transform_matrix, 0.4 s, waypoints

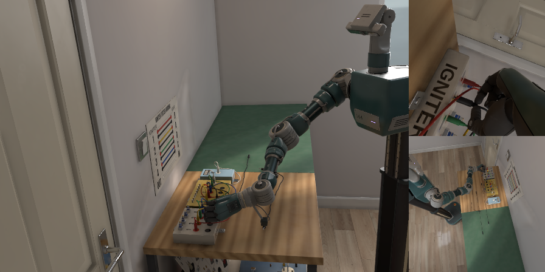R 754 -30 81, 53 -77 -36, 83 56 2, 0, tips 18 37 107, 19 56 108, 7 43 74, -10 40 66, -21 39 60. Base. Camera 1130 1194 851, -29 -89 -34, -94 33 -8
matrix: -0.186 0.828 0.528 0.754 0.308 0.560 -0.769 -0.030 -0.933 0.019 -0.359 0.081; gripper: 0.000; thumb: 0.018 0.037 0.107; index: 0.019 0.056 0.108; middle: 0.007 0.043 0.074; ring: -0.010 0.040 0.066; little: -0.021 0.039 0.060
base: 0.000 0.000 0.000

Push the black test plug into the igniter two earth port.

matrix: -0.186 0.828 0.528 0.755 0.308 0.560 -0.769 -0.030 -0.933 0.019 -0.359 0.080; thumb: 0.018 0.047 0.101; index: 0.021 0.044 0.102; middle: 0.007 0.043 0.072; ring: -0.010 0.040 0.064; little: -0.021 0.040 0.058
base: 0.000 -0.001 -0.001
